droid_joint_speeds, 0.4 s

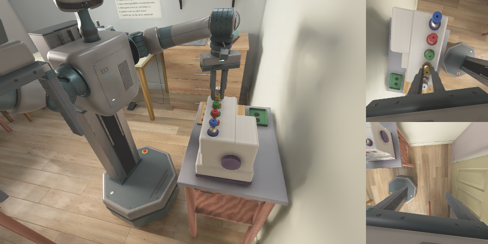R joints -2 123 30 107 -50 102 -149, 405 -447 472, 0 0 -100, 0 -100 0, 128. L joints 101 26 -80 105 -77 102 -158, 547 77 298, 0 0 -100, -85 -52 0, 24. Torso joints 626. Base. Camera 710 -507 693, -37 66 -66, 90 43 -7

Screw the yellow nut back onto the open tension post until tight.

[0.00, 0.00, 0.00, 0.00, 0.00, 0.00, 0.00, 0.00, 0.07, 0.01, -0.10, 0.00, 0.04, -0.08, 0.91, 0.70, 0.000, 0.000, 0.000, 0.000]
